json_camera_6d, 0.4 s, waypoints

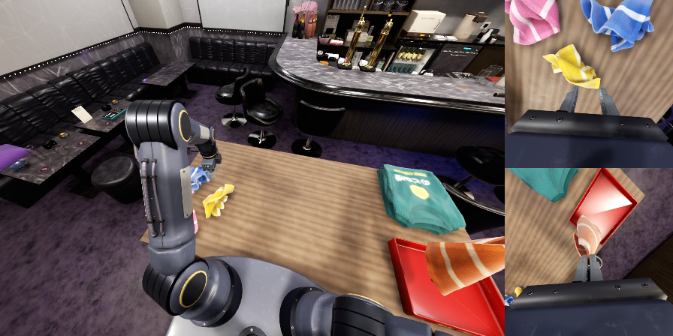R 627 145 344, 0 64 76, 44 69 -58, 4. L -181 20 804, 0 65 76, 6 -76 65, 40. Base. Camera 820, 0 -65 -76
{"right": {"position": [0.627, 0.145, 0.344], "rotation": [0.898, -0.335, 0.285, 0.440, 0.687, -0.579], "gripper": 0.004}, "left": {"position": [-0.181, 0.020, 0.804], "rotation": [-0.998, -0.043, 0.042, 0.060, -0.760, 0.648], "gripper": 0.040}, "base": [0.000, 0.000, 0.000]}

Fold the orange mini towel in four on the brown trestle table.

{"right": {"position": [0.627, 0.145, 0.344], "rotation": [0.898, -0.335, 0.284, 0.439, 0.687, -0.579], "gripper": 0.006}, "left": {"position": [-0.182, 0.020, 0.804], "rotation": [-0.998, -0.043, 0.043, 0.060, -0.759, 0.648], "gripper": 0.040}, "base": [0.000, 0.000, 0.000]}
